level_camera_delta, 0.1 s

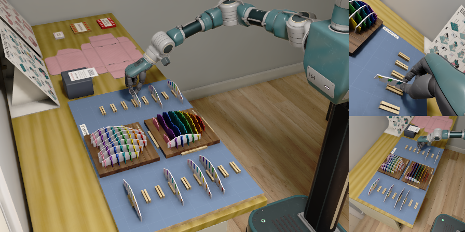R -163 870 1361, -11 99 -5, -94 -12 -32, 0, tips 15 41 124, 17 53 126, 6 44 68, -9 40 60, -21 40 54. Camera 947, 0 59 81, 100 1 0

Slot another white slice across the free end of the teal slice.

R511468489500481500500t501509497i501490496m500500498r499501498l500500498
